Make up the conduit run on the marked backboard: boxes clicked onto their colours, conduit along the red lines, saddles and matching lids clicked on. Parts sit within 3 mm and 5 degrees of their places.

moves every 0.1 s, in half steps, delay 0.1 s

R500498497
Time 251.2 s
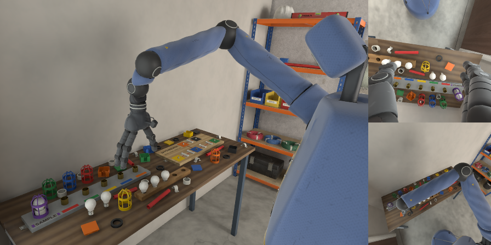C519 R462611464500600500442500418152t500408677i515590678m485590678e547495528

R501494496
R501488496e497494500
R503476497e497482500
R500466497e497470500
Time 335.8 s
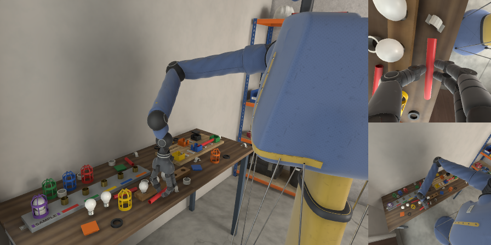C519 R484674501499600500585501447015t500481675i515519677m485519677e493546599

R515426551
R521436571500502500500
R527450593499504498500
R530462610e577462604
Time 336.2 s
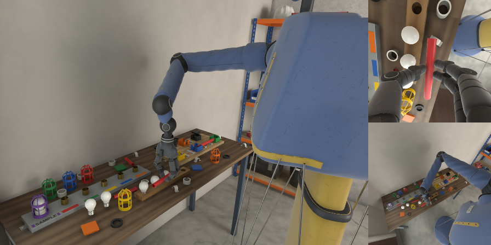C519 R487660514499600500584501446015t500481675i515519677m485519677e498535610

R534478621502504499500e591468612
R535488627500504500500e606474610
R539496630502504499500e615480610
R536498629502504499500e623484605
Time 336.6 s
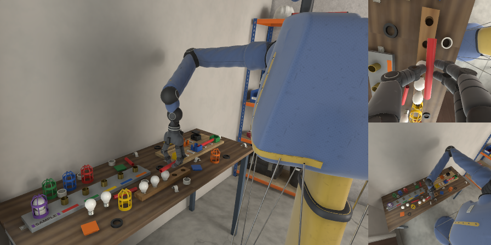C519 R494656540499600500583500444015t500481675i515519677m485519677e517528632

R535498627500506500500e631488594
R537498631e639486587
R538498628502504499500e635486578
R536498629502504499500e638484569
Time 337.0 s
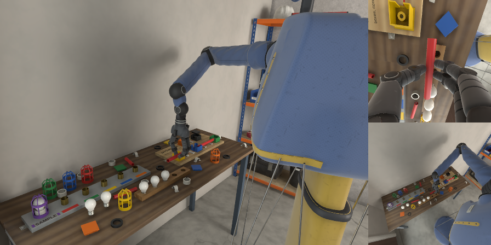C519 R502656567499600499581500441015t500481675i515519677m485519677e543525652

R536500629502506499500e636486559
R536498629e640488552
R535500627501504502500e634492539
R536504625501504502500e625490531
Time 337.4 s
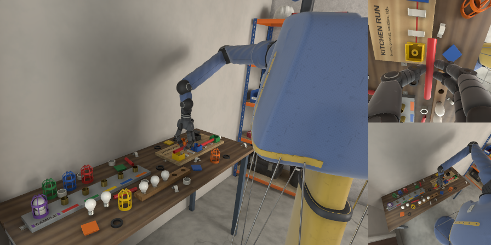C519 R509657595500600499579500439015t500481675i515519677m485519677e572522664

R533510612
R528514599502502499500
R524524579
R518530556503502501500
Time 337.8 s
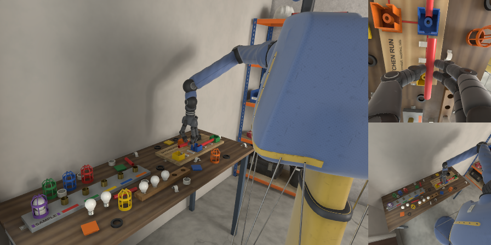C519 R516660618499600499578500437015t500481675i515519677m485519677e594521669

R510534531
R504532511
R503526501
R503518498
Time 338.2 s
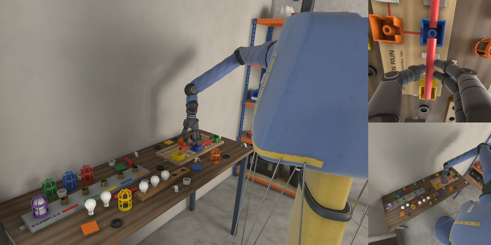C519 R518667624499600500577500436015t500481675i515519677m485519677e598523669

R501508497
hold
R501498497
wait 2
R503498496499500498500
